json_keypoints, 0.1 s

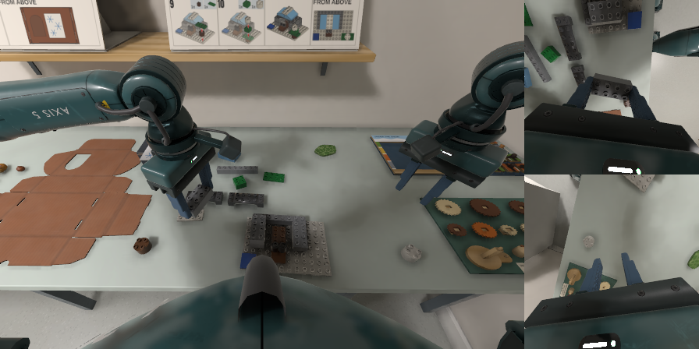R 357 -290 157, 1 -1 -100, 78 63 0, 35. L 351 126 143, 0 0 -100, -92 39 0, 62. Base. Head 0 46. Camera 110 0 454, 70 0 -72, 0 -100 0
{"right": {"points": [355.9, -288.5, 276.7, 335.2, -307.5, 156.8, 378.0, -272.6, 156.7]}, "left": {"points": [351.6, 126.3, 262.8, 313.5, 142.2, 142.9, 389.3, 110.3, 142.8]}, "base": [0.0, 0.0, 0.000], "head": [0.000, 0.799]}

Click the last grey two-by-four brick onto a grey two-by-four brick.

{"right": {"points": [356.2, -288.8, 276.6, 335.5, -307.7, 156.7, 378.3, -272.7, 156.5]}, "left": {"points": [347.6, 67.5, 255.0, 313.2, 77.8, 134.9, 381.9, 55.2, 135.0]}, "base": [-0.1, -0.1, 0.000]}
